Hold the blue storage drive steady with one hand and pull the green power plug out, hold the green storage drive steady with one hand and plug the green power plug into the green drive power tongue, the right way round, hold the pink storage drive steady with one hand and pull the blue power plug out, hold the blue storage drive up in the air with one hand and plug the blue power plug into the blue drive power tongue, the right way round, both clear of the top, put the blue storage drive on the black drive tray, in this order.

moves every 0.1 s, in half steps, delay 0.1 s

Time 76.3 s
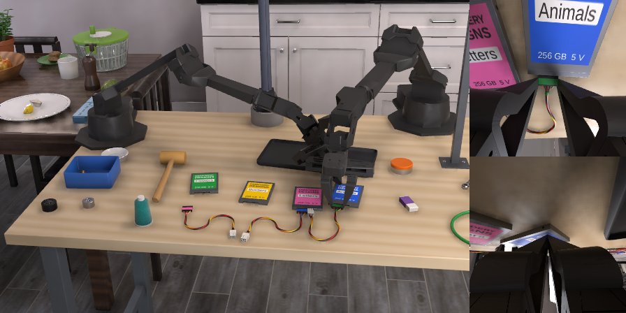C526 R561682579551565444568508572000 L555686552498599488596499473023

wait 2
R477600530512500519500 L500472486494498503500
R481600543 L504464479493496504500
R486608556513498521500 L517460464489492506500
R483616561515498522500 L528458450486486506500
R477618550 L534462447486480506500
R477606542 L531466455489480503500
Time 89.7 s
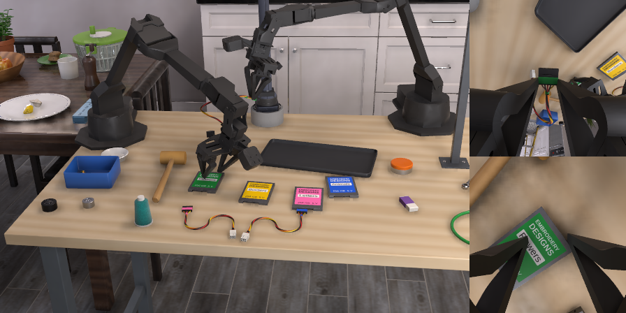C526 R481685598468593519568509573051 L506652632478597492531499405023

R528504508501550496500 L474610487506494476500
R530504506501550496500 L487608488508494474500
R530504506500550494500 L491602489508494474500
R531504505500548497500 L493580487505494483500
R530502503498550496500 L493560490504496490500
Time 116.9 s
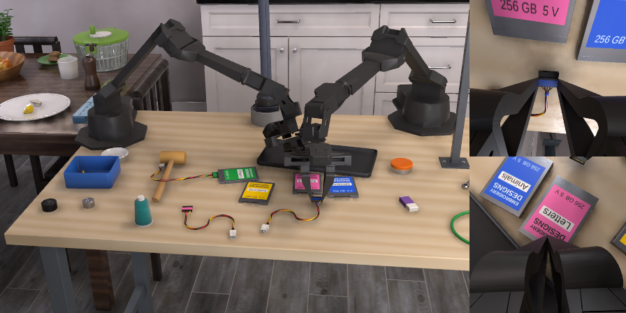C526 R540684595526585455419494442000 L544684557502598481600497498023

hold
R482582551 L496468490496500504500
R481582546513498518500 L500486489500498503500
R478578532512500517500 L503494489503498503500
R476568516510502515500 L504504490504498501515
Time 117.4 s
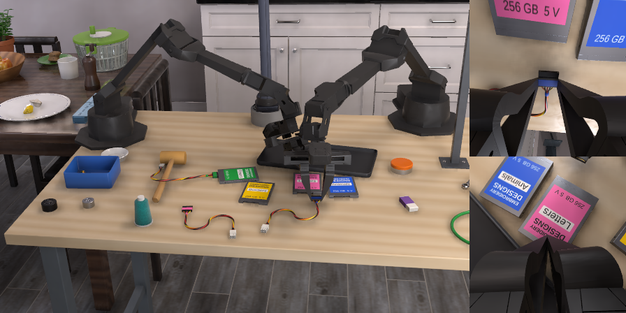C526 R540684595526585455419493442000 L544684557502598482600498498023

R489528506506502508500
R501486499501502499500 L497486492
R506456494500504492500 L493458490494500506500
R505432491501506484510 L490434490492502509500
R500420492505514477508 L494418494493500507500
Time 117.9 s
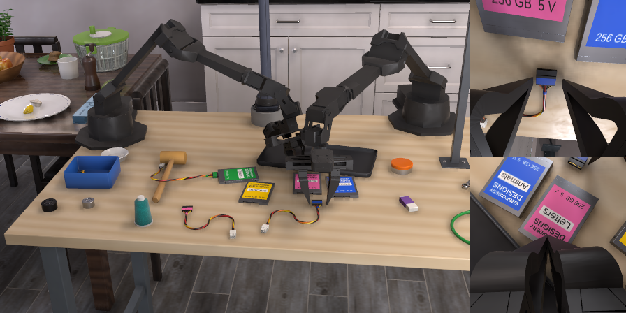C526 R540684595525586456418494442000 L545686557503599485600497499038

R491412492511520469510 L500402500497500506513
R484414493515526464500 L512396511506498506500
R480422495519530463505 L527404523517498502525
R477426498520532461500 L543422536527496498500
R476428499522532460504 L554436545532496495500
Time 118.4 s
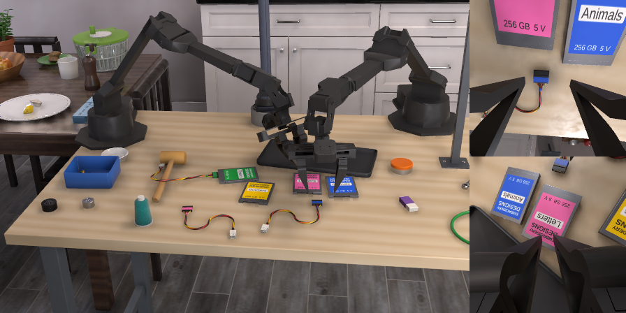C526 R536676595533586461410515458015 L549679562506600496600494499066

R475428501522530460500 L554448548535496495500
R476428499520530461505 L549456547534496496500
R476428499520532461500 L539464540528498496500
R475428501520532461505 L529468528518498498500
R475430501520532461500 L515466514
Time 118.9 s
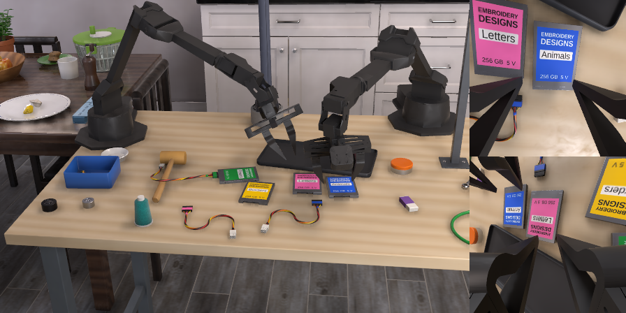C526 R530670595543584467410540483029 L559678571512597521599488499066

R476432499519530463500 L504466504502500504500
R480440498516526468500
R487446499509518476500
R493452499505510483500
hold
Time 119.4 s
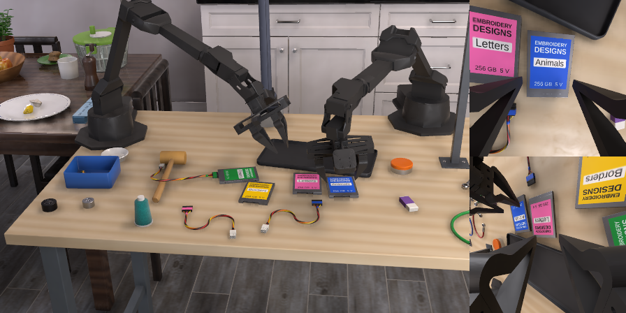C526 R526666596550581469416554502029 L560678572513596525599487499066

hold
hold
R504464496504514487500 L496488496496500504500
R504464493512528481500 L496510499499500501500
R504466493530554471500 L493524499
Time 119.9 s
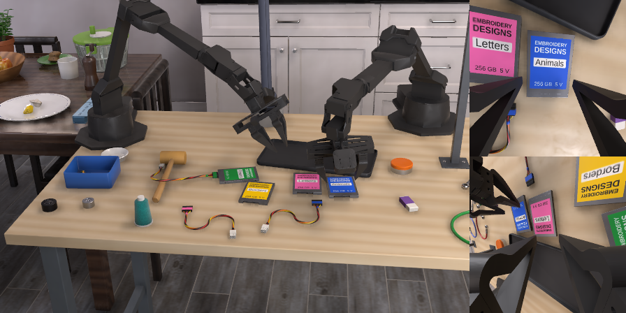C526 R526666596551580470418556511029 L560679572512596524599488499066

R503466494544576465500 L494532500499500501497
R503468494557594457500 L496530502500500500500
R504468496562602455500 L496522502
R504468496565604452500 L497514503500500500497
R504468498567606453500
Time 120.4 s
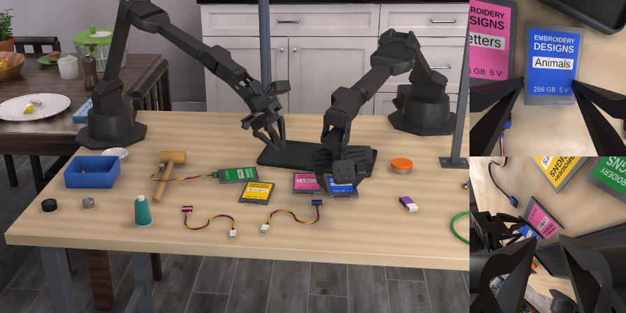C526 R526666596551580469463553576029 L560685572513596525599487499061

R506468497567606453500 L496492499497502503500
R504468496567606453500 L496478496494502506500
R504468496565604452500 L496472496495500514500
R507466496565604452500 L496470496495500523500
R506466494564602453500 L498466496498500534500
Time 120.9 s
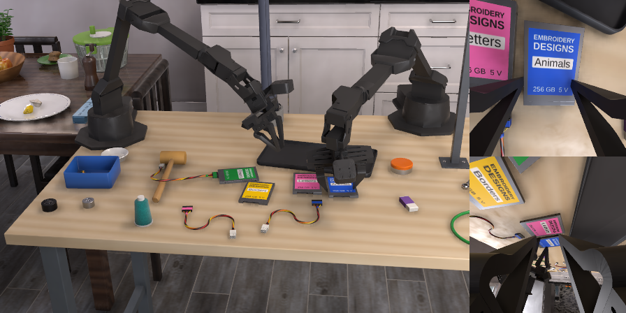C526 R526666596551580469544506590029 L560684572509597524600491499061

R507468493560596455500 L498462496498500542500
R517476485551574460500 L500462494498500548500
R531486479543552466500 L503460494497500552500
R545492473539532468500 L503462494497500552500
R554498469539524468500 L506460494497500552500
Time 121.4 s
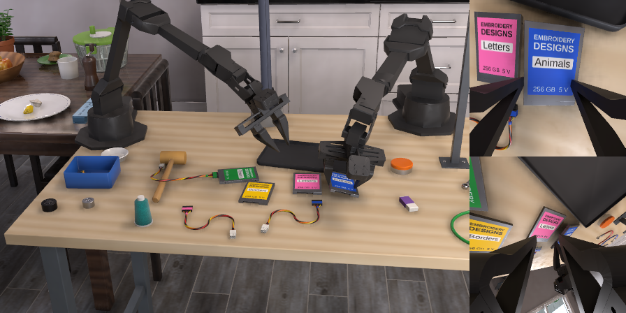C526 R529667594555579473578463551029 L560682573481595526598520499061

R560494469539518465500 L506462494497498552500
R564490470537516464500 L507462493497498550500
R566488471539516462500 L505466491497498541500
R569486471539516462500 L504468493497498530500
R567484473539514462500 L504472493496498518500
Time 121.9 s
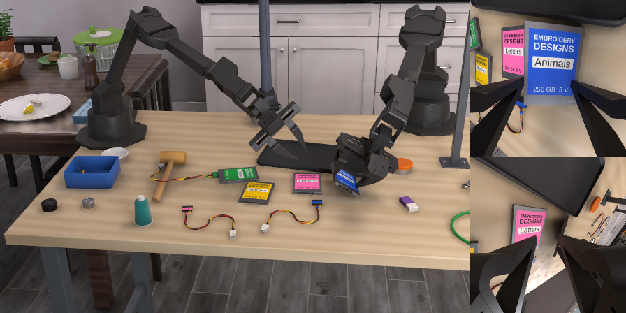C526 R540669590569571487572436528029 L561679573454584528588548499060

R562482473534514464500 L501474493496498510497
R550480476528510471500 L501476493494498506496
R539478482518508478500
R525476488509504484500 L501476493494498503500
hold
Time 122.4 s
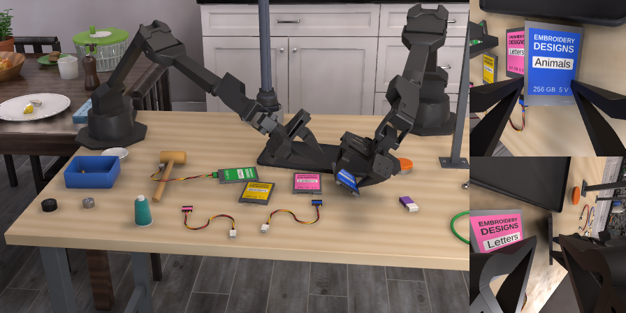C526 R548671587579562495562422510029 L561679573451583527586551500058

hold
hold
hold
L501480493496498502497
L501480493496498502496
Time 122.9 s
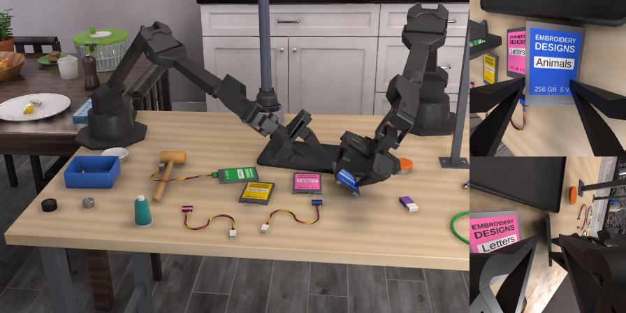C526 R549671587579561495561421509029 L561679573451583527586551500055

hold
hold
R517480494497500497500
R528486496
R544496497497498497500
R557504501
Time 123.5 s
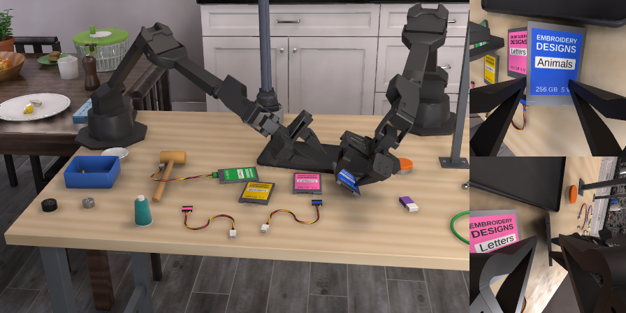C526 R550671586579561495561421508029 L561678573451583527586551500054

R561508503
R559508501
R551504499
R541498498496500496471
R528490496
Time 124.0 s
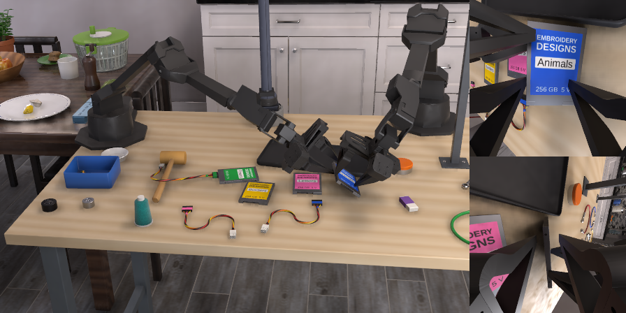C526 R560678586579561496561421508029 L561678573451583527586551500054

hold
hold
hold
hold
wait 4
R510464496 L500484494496500502503
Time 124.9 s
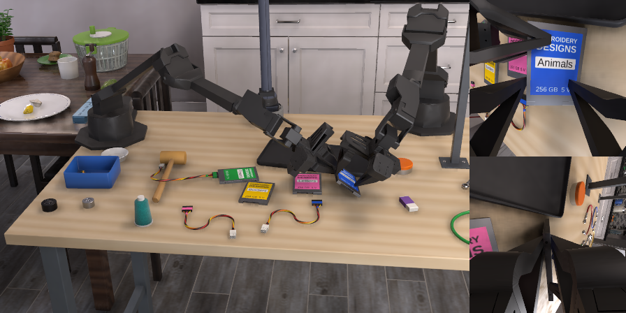C526 R562679586579561496562422509006 L561678573451583527586551500054

R508456494496500493500 L498486496496500502512
R508454494 L496482496
L493474493494500503500
L497460489492500503500
R507452496 L504446482
R508438494494500492500 L515440470492500503500
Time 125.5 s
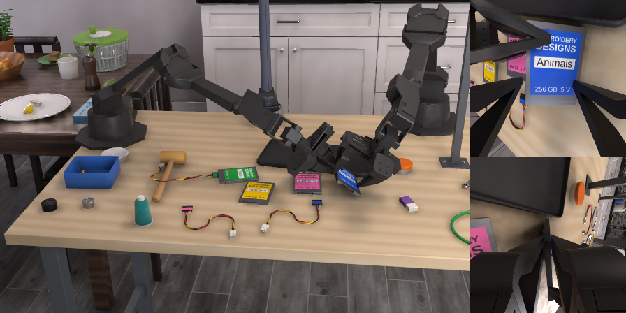C526 R562679586579561496562422508006 L561678572451583527586551500066

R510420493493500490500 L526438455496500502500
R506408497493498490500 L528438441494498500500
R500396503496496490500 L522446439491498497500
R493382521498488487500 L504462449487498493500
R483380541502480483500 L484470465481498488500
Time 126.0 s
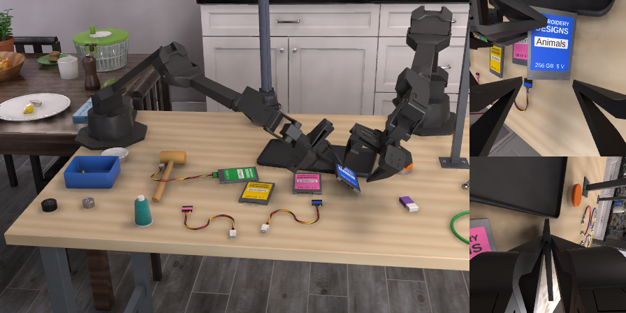C526 R561675588579561498561422509006 L566670563452584525587549500066

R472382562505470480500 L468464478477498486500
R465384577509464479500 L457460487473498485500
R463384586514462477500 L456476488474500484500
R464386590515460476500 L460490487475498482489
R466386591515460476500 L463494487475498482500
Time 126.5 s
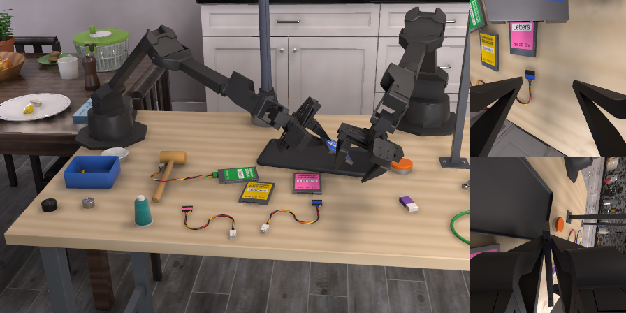C526 R554663603581554522551416516006 L560671562464592514593537497064

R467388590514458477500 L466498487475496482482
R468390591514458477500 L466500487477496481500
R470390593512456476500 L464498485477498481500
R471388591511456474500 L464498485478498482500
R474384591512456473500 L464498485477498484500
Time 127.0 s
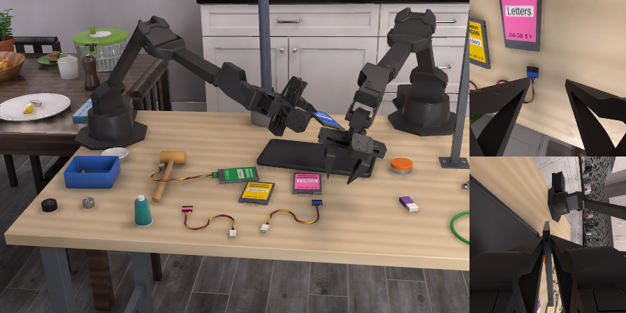C526 R548651620576541551537409519006 L554674560477597502597523495046

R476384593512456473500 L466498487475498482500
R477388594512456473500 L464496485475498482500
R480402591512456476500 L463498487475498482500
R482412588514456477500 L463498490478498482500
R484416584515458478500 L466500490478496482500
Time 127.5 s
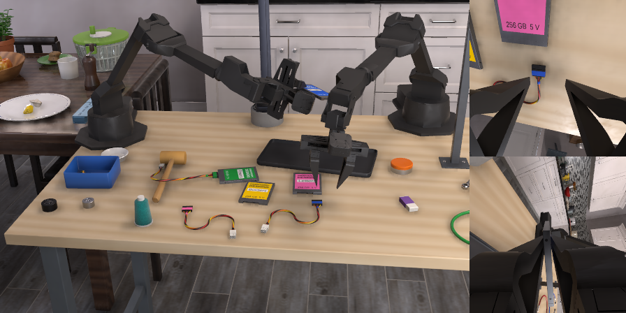C526 R543639638560526575522404516006 L548677559491599489600508496046

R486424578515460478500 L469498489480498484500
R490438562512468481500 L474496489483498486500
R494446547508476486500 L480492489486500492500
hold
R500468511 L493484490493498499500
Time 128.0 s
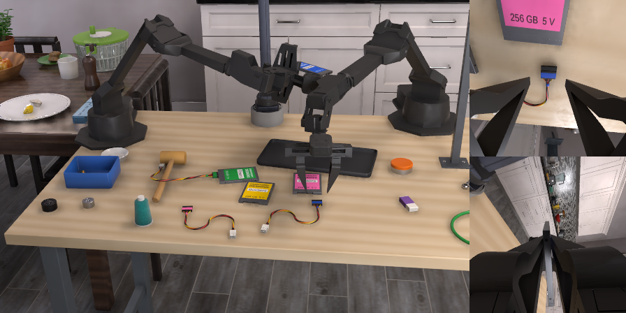C526 R541631650545515588511401511006 L544680559501598480600498496046

hold
hold
L497492489494500503500
L497502483
L498514479
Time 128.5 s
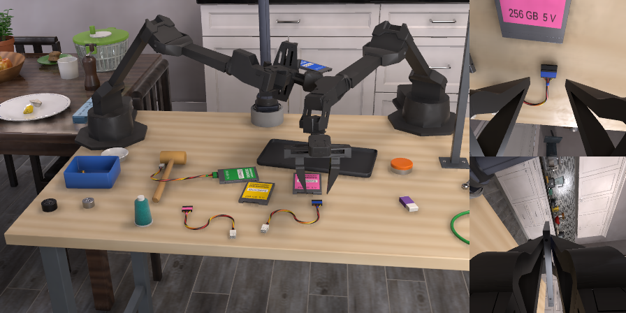C526 R541631650545515588511401511006 L544680558502598479600498497046

L501520479
L501510482494500503500
L500498483494500503460
L495490487494500503460
L497490492496500502460
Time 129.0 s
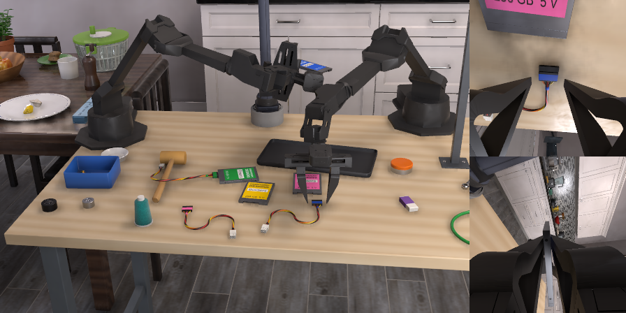C526 R541631650545515588511401511006 L544685556502598479600498497034

L497486492496500502467
hold
hold
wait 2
L494474492494500503510
L494466492493500504506
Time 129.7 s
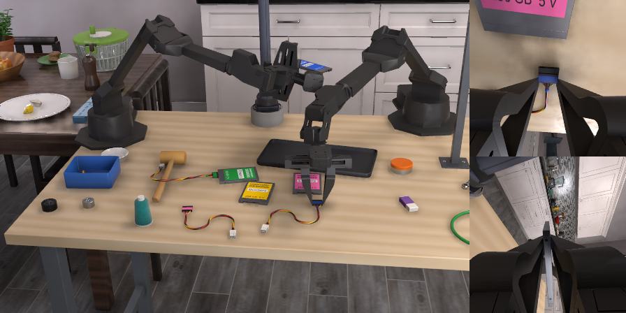C526 R541631650545515588511401511006 L544686556502598479600497497029

L491458495494502506500
L490454496493502507500
L490452499
L490452499493502507500
L489450497493502507497
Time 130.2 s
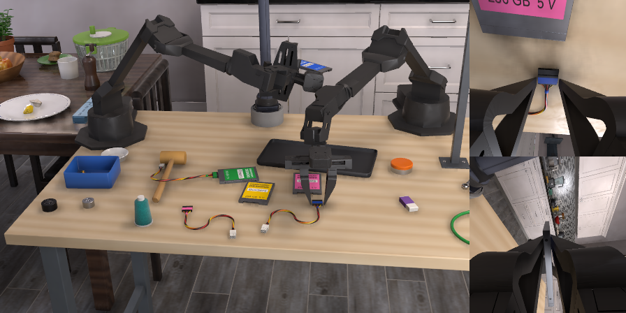C526 R541631650545515588511401511006 L545686556502598479600497497029

L487450496
L489452495493502507474
hold
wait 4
R500476503501498493500 L491438492490500507500
R500474503503498491500 L493422490
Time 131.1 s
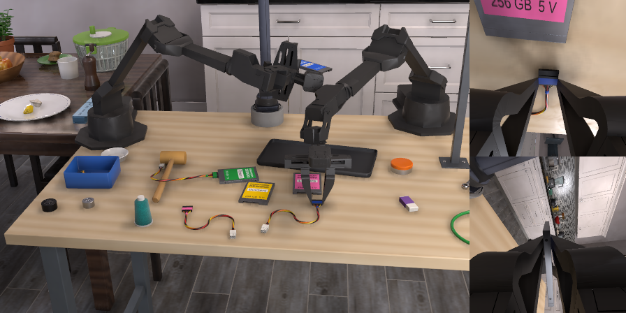C526 R541631650545515588511401511006 L544686557502598479600497496023

R502474504504496490500 L498398496489498506500
R503474503504496490500 L504378504487496505500
R503476506504494490500 L512352511485492505500
R503476506505494491500 L520336519485488505500
R502476507504492493500 L532332527483484503500
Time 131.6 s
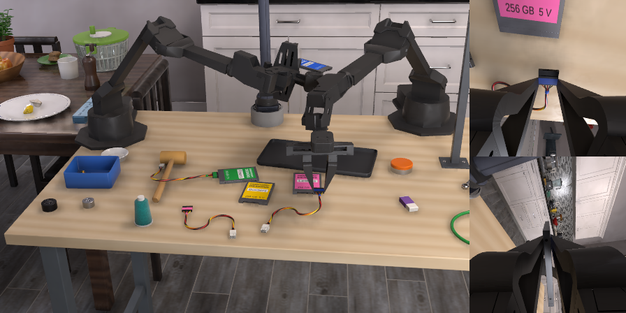C526 R541630650543511590509401508006 L546674558503597476600497499023

R502476507504492493500 L543334533483480503500
R502476507504492493500 L555340538483476503500
R502476507504494493500 L563346544485474505500
R502478507504494493500 L569354552486472503500
R500478506504496493500 L575366560489470503500
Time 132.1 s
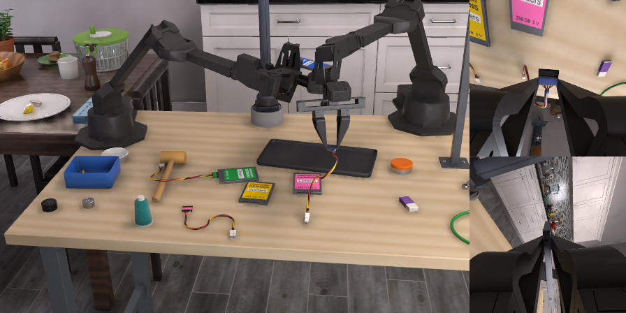C526 R541630651539508592509400505006 L555649565507595470599497515023

L580380573490466502500
L584392586493462502500
L587402594493458502500
R500478503 L589408598493458502500
L582416603494458500500
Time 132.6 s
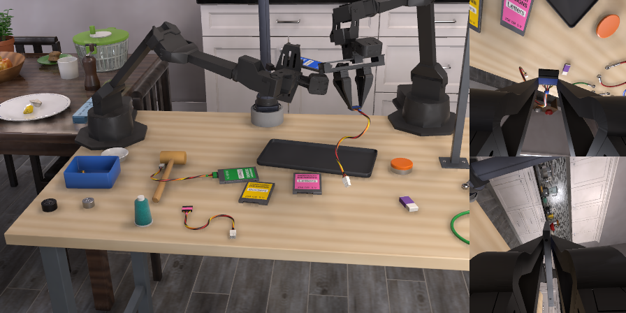C526 R542630651538506592508400504006 L571632580516594471591497541023

L572424607494458500500
L553438616494456500500
L533448622494456500500
L517458627496456502500
L506466627497458503500
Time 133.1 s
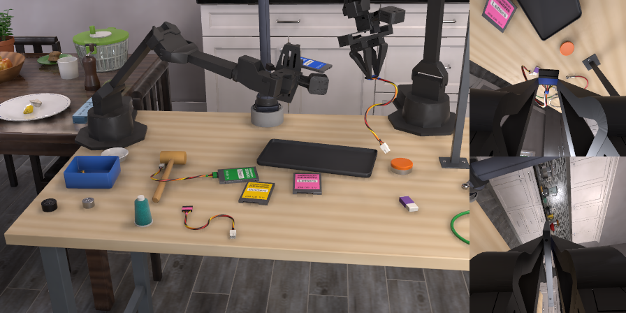C526 R542630651538506592508400504006 L582622602526594476573497568023

L495478619500460508500
L480490608505464515500
L466504594508468527500
L453514582509474534500
L447520571508478535500
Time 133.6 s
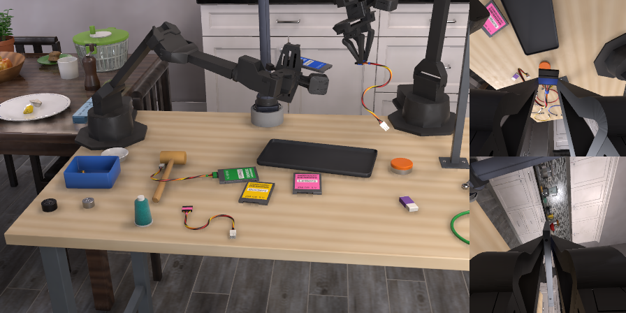C526 R542630651538506592508400504006 L578622623525596486552499586023

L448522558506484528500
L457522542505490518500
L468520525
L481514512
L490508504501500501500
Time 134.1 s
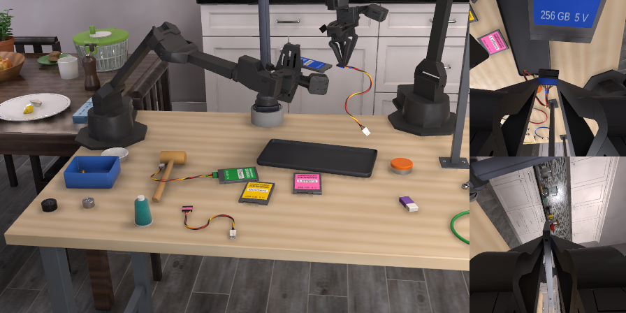C526 R542630651538506592508400504006 L569627632512599492543502590023

hold
hold
hold
L499496501
hold
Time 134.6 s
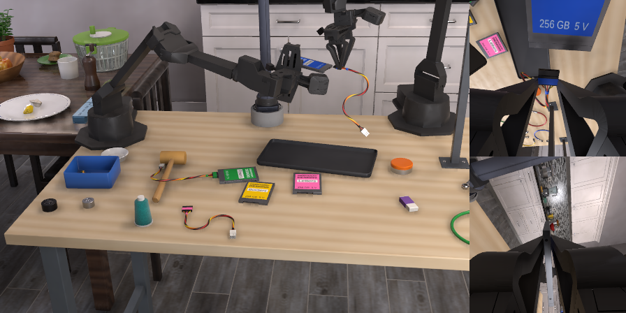C526 R542630651538506592508400504006 L569629633512599493543501590023

hold
hold
hold
hold
hold
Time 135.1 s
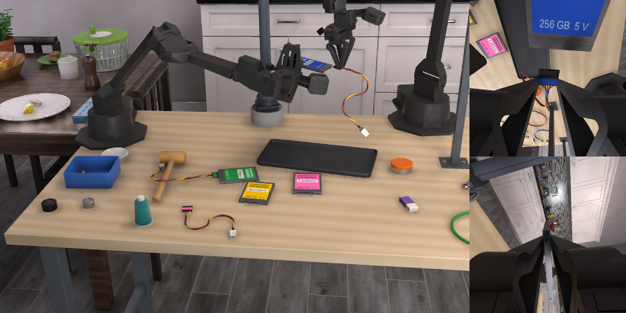C526 R542630651538506592508400504006 L569629633512599493543501590023

hold
L493502504500500503500
L487510507500500506500
L483518509
L482520508
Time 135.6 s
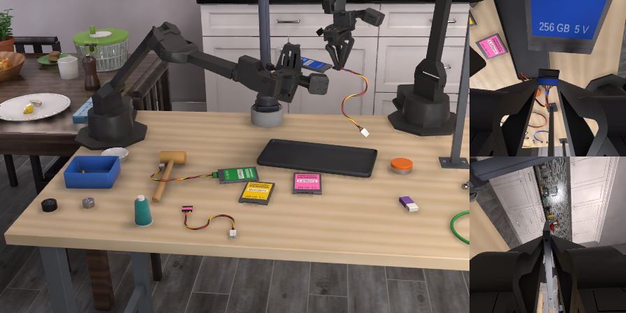C526 R542630651538506592508400504006 L568630633511599493543502590023

L486514506500498503500
hold
hold
hold
hold
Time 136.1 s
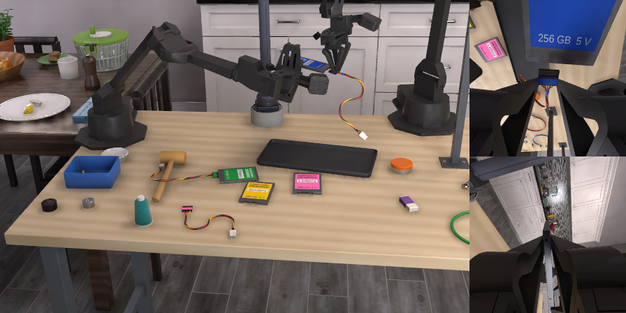C526 R542630651538506592508400504006 L566632634511599493542501591023

hold
hold
hold
hold
hold
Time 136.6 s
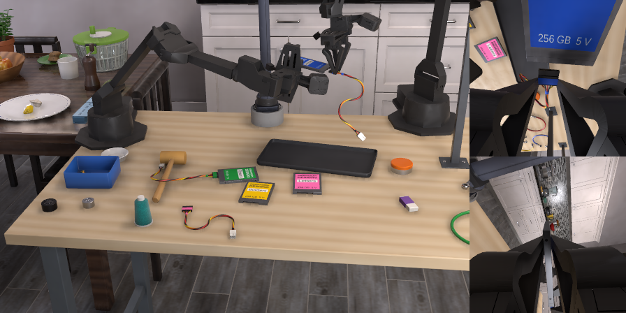C526 R542630651538506592508400504006 L566632634511599493542501591023

hold
hold
L494494500499500501500
L492490500496500502500
L489488500
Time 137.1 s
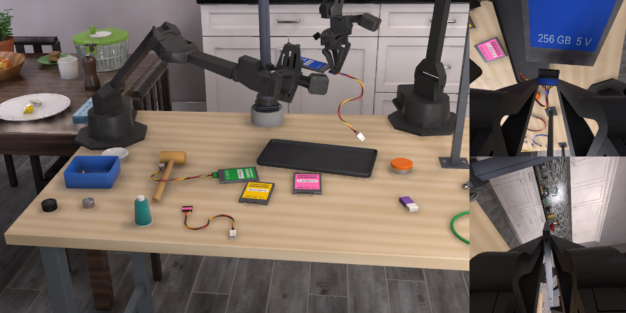C526 R542630651538506592508400504006 L566633634511599494542501591023

L489486500496502502500
hold
hold
hold
hold
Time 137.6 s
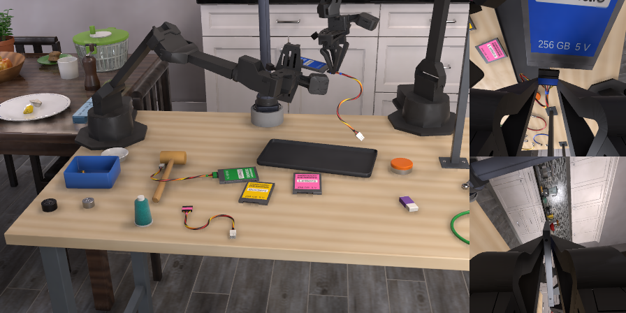C526 R542630651538506592508400504006 L565632634512599493542502591023

hold
L493490499
L492490500
L490490502
L489488503
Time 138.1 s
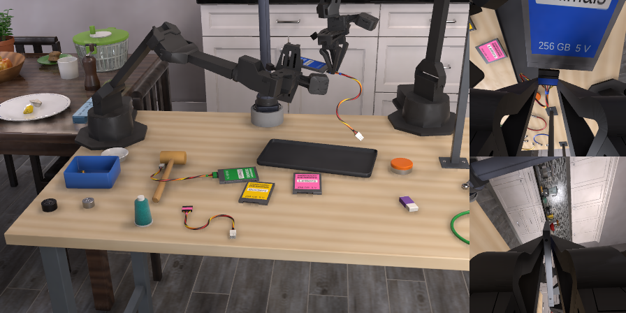C526 R542630651538506592508400504006 L565632635512599493543502590023

hold
hold
hold
hold
hold
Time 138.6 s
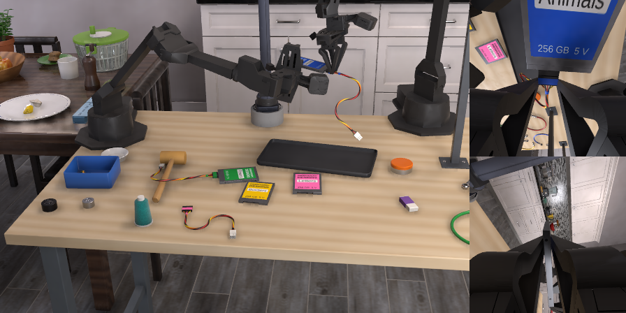C526 R542630651538506592508400504006 L564632635512599493543502590023

hold
R500474494498502493500 L485488510497502506500
R501472484498506493500 L475486520499506507500
R505476474498510493500 L463486534500512511500
R508478463498514493500 L453484546502516513500
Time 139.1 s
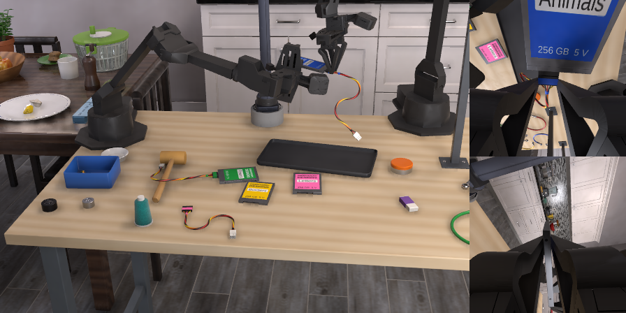C526 R542630651538506592508400504006 L564632635512599492542502591023

R510482454498518493500 L445484558503520514500
R511484447498520493500 L438482568503522517500
R510484446 L438482571
R510484446 L440482572505522518500
hold
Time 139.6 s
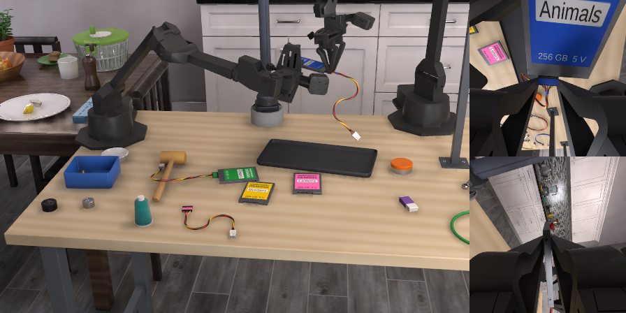C526 R542630651539506592508400504006 L563632635512599492543502590023

hold
hold
hold
R507484449 L445484567
R506478462498514493500 L459484549503514514500
R502474477498508493500 L475486529500510511500
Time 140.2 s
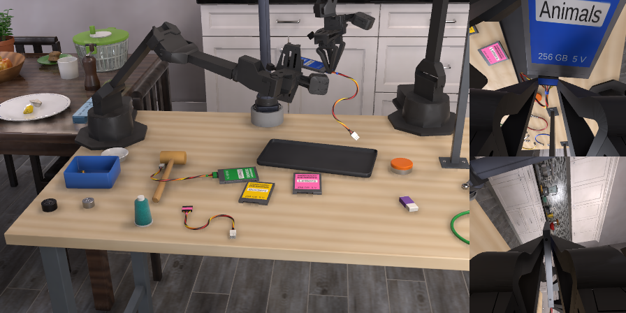C526 R542630651539506592508400504006 L563632635512599492544503590023

R500470489498504493500 L488486513499504507500
R497466500498500490500 L499488501499500504500
R496466507498498490500 L506488494497498503500
R496464513498496490500 L508488491497496503500
L510488490
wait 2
R496464510 L507488490
R497464509498498490500 L504486493497498503515
R497466506 L501486496
R499466501498500490500 L499486499499500504500
hold
L494484503
L494476503497502506500
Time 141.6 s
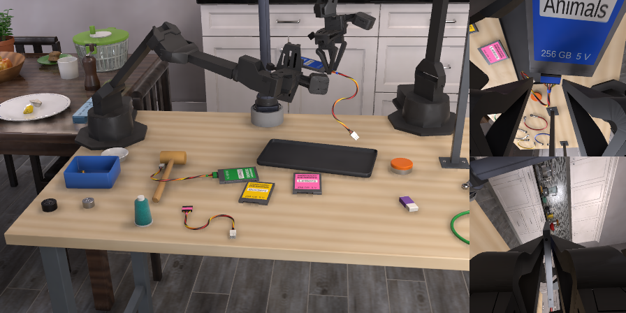C526 R542630651538506592508400504006 L563632634512599492543503590038

R497468497 L496464504
R497476494498502493500 L500450503
R497484489497500494500 L510438501497500506500
R491496472490500496500 L527438498
R485512452482498499500 L547444497499500504500
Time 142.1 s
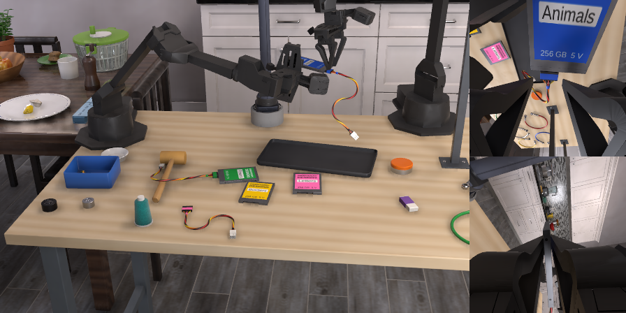C526 R542630651539507592508400504006 L563627635512599492544502590038

R474530426472498501500 L565452495
R466546405463498504500 L578462494
R464560405456496505500 L582470495
R468574417453494505500 L580474494
R477590445452492507500 L566478497
